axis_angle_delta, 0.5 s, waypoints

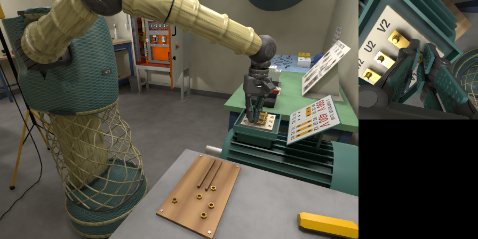R 903 -10 92, 0 0 -100, -92 -38 0, 8. Base. Camera 978 -737 420, -41 79 -44, 89 45 -3

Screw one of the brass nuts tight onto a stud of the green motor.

position: 0.0 0.0 -0.1; rotation: 0.00 0.00 -1.00 28.6; gripper: 2.3
